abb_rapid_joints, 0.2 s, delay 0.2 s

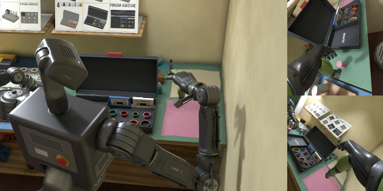R joints 21 48 23 126 98 -81 -14, 390 -245 1112, 34 43 -83, 51 66 55, 96, tips 15 -12 123, 21 106 124, 4 106 125, -13 107 122, -28 104 102. L joints 78 104 -94 128 95 -40 -20, 321 353 899, 0 0 -100, -79 62 0, 49, tips 15 -15 124, 21 -79 125, 4 -79 125, -12 -80 122, -28 -81 109. Torso joints 401. Base. Camera -602 -618 1953, 69 35 -63, 43 -90 -4
T_ROB_R: MoveAbsJ [20.6,48.1,22.6,126.0,98.1,-80.5,-14.3], vmax, fine, tool0;
T_ROB_R: g_MoveTo 96.0;
T_ROB_R: Set_thumb [14.9,-12.0,123.1];
T_ROB_R: Set_index [21.1,105.6,124.2];
T_ROB_R: Set_middle [3.9,106.3,125.3];
T_ROB_R: Set_ring [-12.5,106.7,121.6];
T_ROB_R: Set_little [-28.2,104.4,102.2];
T_ROB_L: MoveAbsJ [78.0,104.1,-94.4,128.3,94.6,-40.0,-19.7], vmax, fine, tool0;
T_ROB_L: g_MoveTo 49.1;
T_ROB_L: Set_thumb [14.7,-14.9,124.2];
T_ROB_L: Set_index [21.4,-78.8,125.0];
T_ROB_L: Set_middle [4.1,-79.3,125.1];
T_ROB_L: Set_ring [-12.4,-79.7,121.7];
T_ROB_L: Set_little [-27.5,-81.5,109.3];
Set_torso [401.0];
Set_base [0.0,0.0,0.0];

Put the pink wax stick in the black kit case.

T_ROB_L: MoveAbsJ [77.1,103.6,-95.4,127.9,93.7,-38.3,-19.8], vmax, fine, tool0;
T_ROB_L: g_MoveTo 47.3;
T_ROB_L: Set_thumb [15.2,-18.4,124.2];
T_ROB_L: Set_index [21.3,-77.9,125.0];
T_ROB_L: Set_middle [4.1,-79.0,125.0];
T_ROB_L: Set_ring [-12.4,-78.7,121.7];
T_ROB_L: Set_little [-27.4,-81.2,109.3];
Set_base [0.0,-0.1,0.0];
